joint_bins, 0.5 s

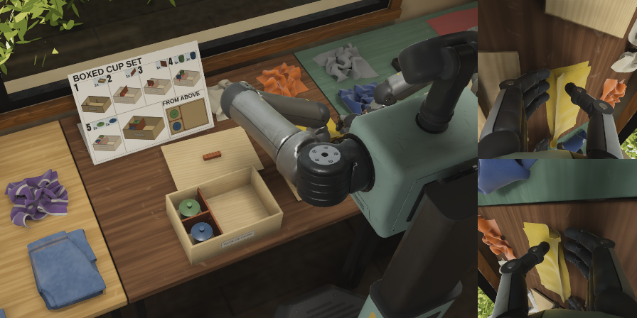R joints 78 40 -123 113 -37 -50 -32, 500 -178 34, 50 1 -87, -87 0 -50, 24, tips 0 -22 145, 23 20 147, 0 20 147, -23 20 147. L joints 78 10 -120 100 -60 -48 -1, 496 23 33, 50 0 -86, 86 1 50, 24, tips 0 22 145, 23 -20 147, 0 -20 147, -23 -20 147. Torso joints 786. Base. Camera -526 773 1554, 55 -30 -78, -42 -90 5

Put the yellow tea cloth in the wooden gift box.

137 134 137 147 100 126 148 50 128 128 128 128 128 128 128 128 128 128 128 128 138 128 135 146 104 132 151 49 128 128 128 128 128 128 128 128 128 128 128 128 128 128 128 128
